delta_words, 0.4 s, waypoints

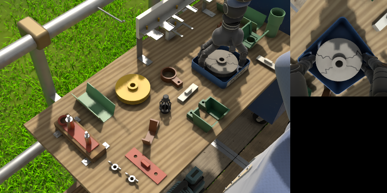R 295 1033 985, -1 100 0, -100 -1 1, 134, tips 0 -79 177, 15 78 178, -15 77 179. Camera 1066, 0 79 62, 100 0 0

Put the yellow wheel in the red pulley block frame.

R left 6 up 60 near 3 ccw 2 open 2t500499500i500501500m500501500
